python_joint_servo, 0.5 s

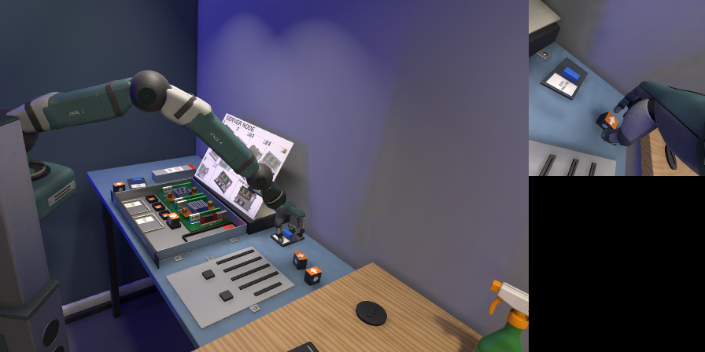R joints 77 64 69 9 -14, 227 -699 940, -14 -5 -99, 41 -91 -1, 24, tips 15 19 124, 15 74 126, 6 43 74. Torso joints 766. Base. Camera -711 -636 1548, 92 3 -40, 8 -99 9
arm.servo_j([1.346, 1.116, 1.209, 0.163, -0.244])
arm.gripper.move(0.024)
arm.move_thumb(0.015, 0.019, 0.124)
arm.move_index(0.015, 0.074, 0.126)
arm.move_middle(0.006, 0.043, 0.074)
torso.move(0.766)
base.move(0.000, 0.000, 0.000)

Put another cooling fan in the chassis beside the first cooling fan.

arm.servo_j([1.375, 1.305, 0.932, 0.237, -0.270])
arm.gripper.move(0.025)
arm.move_index(0.015, 0.075, 0.126)
arm.move_middle(0.006, 0.044, 0.075)
